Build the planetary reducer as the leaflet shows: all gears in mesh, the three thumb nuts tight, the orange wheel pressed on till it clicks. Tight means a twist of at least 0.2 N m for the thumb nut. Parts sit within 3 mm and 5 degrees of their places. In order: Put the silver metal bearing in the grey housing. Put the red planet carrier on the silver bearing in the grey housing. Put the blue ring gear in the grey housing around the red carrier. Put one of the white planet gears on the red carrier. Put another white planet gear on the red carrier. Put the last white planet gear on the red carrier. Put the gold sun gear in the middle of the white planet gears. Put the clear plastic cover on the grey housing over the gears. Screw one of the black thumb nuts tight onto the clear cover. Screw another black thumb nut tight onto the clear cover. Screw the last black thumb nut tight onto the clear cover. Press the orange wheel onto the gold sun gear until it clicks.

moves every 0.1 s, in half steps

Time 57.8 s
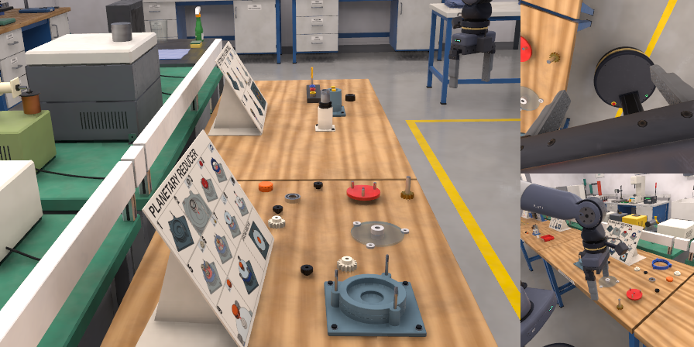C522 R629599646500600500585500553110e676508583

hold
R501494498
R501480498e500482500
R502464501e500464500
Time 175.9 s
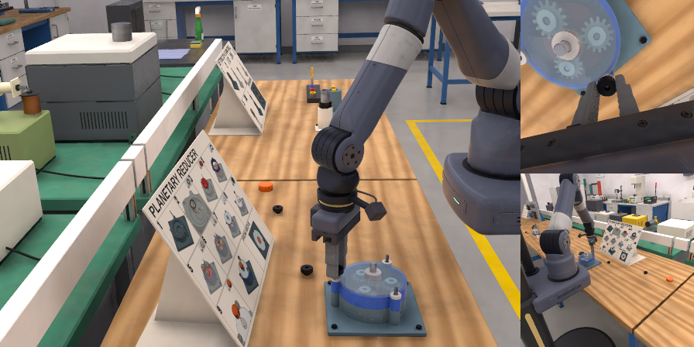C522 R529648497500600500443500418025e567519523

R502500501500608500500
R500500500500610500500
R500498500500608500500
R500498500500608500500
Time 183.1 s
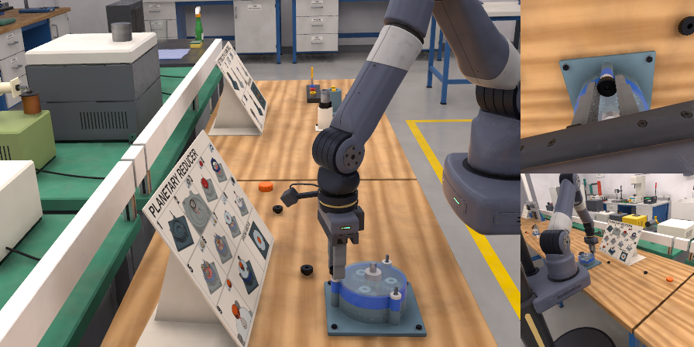C522 R529649497500600500485500599024e567519523

R500498500500608500500
R500498500500610500500
R499498502500610500500
R499498502500610500500
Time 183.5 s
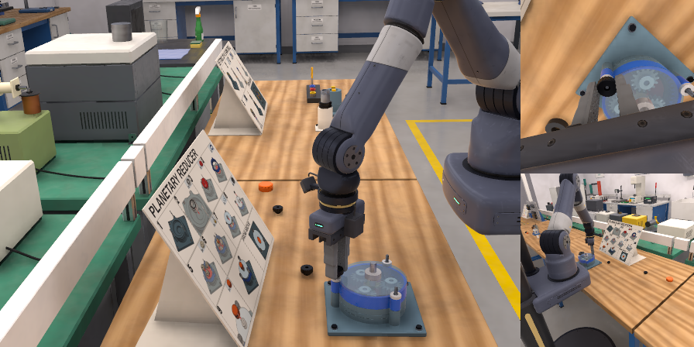C522 R529649496500600500570500571024e567519523

R499498502500608500500
R500498500501608498500
R500498500501610498500
R500498500500608500500
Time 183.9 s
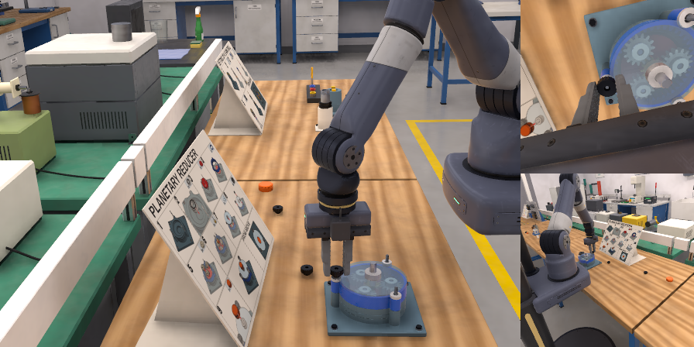C522 R529649496500600500600500495024e567520523

R500498500500608500500
R500498500500600500500
R502498501500562500500
R502498501500522500500
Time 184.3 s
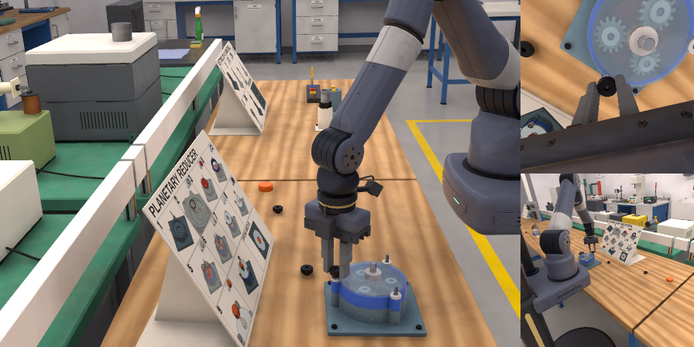C522 R529649496500600500575500434024e567520523

hold
hold
R502498501500454500514
R502498501499408502507
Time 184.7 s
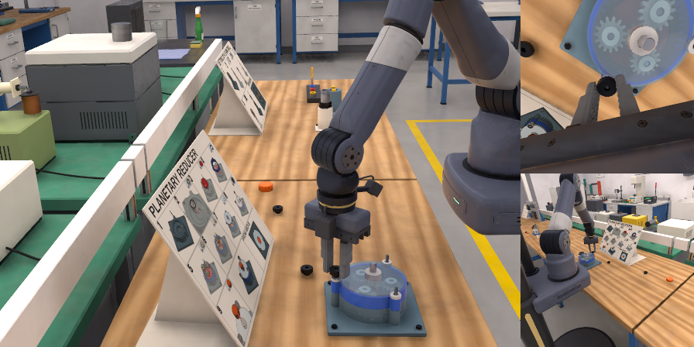C522 R529649496500600500582500443030e567520523

R501498503499392502500
R501498503500392500500
R501500503500390500500
R501500503500390500500
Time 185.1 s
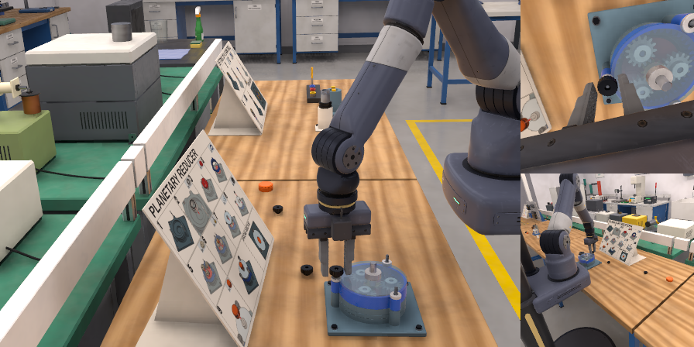C522 R529649496500600500597500523031e567520523

R501498503500392500500
R502498501500392500500
R502498501500392500500
R502498501500390500500
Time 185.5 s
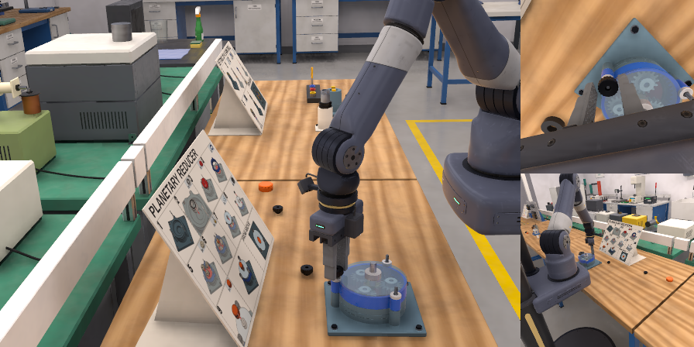C522 R529649496500600500549500587031e567520522

R501498503498390499500
R501498503498392499500
R501498503500392500500
R502500501500390500500
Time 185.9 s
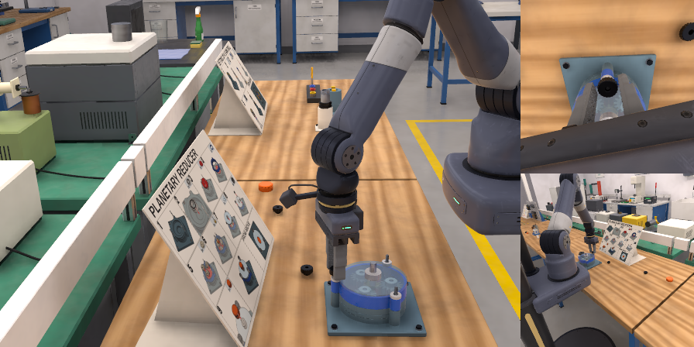C522 R528649496500600500469500595031e567520523

R503500502500392500500
R502498504500392500500
R501498503500390500500
R502498501500390500500
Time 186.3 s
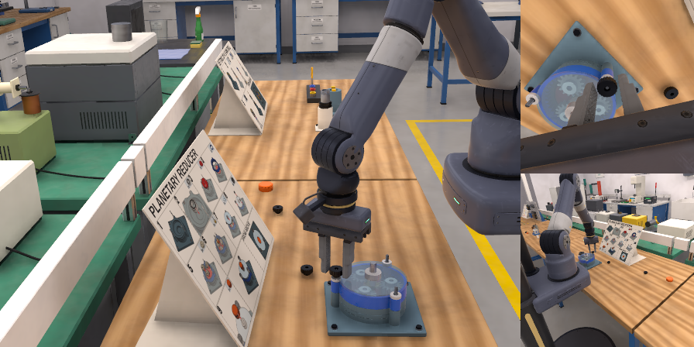C522 R529649497500600500409500541031e567520523

R502498501500392500500
R501498503498392499500
R501498503498392499500
R501500503499392502500
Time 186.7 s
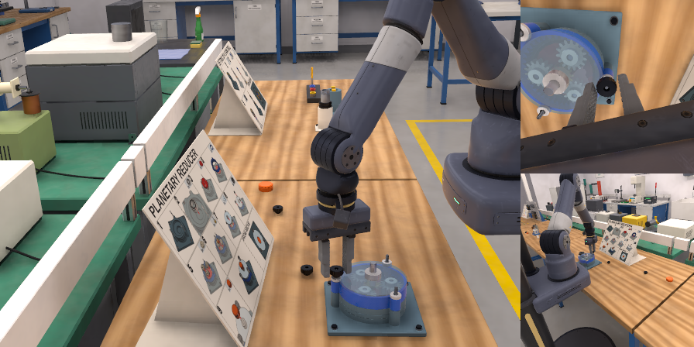C522 R529649497501600500408501461031e567520523

R502500501499390502500
R502498501500392500500
R502498501500392500500
R501498503500392500500
